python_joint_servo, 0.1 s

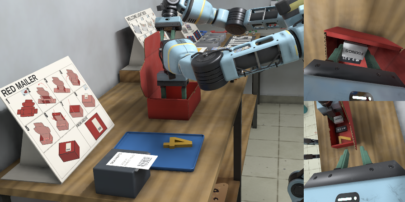R joints 104 25 -45 54 89 -100 -63, 651 -189 226, -2 58 -82, 100 2 -1, 34. L joints 98 17 -76 79 72 -95 -32, 558 73 51, -1 0 -100, 100 -1 -1, 64. Torso joints 408. Base. Camera 180 1463 541, 30 -90 -31, -95 -30 -6
right.servo_j([1.809, 0.432, -0.781, 0.947, 1.560, -1.748, -1.105])
right.gripper.move(0.034)
left.servo_j([1.717, 0.296, -1.328, 1.372, 1.249, -1.652, -0.551])
left.gripper.move(0.064)
torso.move(0.408)
base.move(0.000, 0.000, 0.000)

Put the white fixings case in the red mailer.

right.servo_j([1.807, 0.433, -0.781, 0.947, 1.560, -1.747, -1.106])
left.servo_j([1.669, 0.292, -1.359, 1.341, 1.214, -1.586, -0.569])
left.gripper.move(0.049)
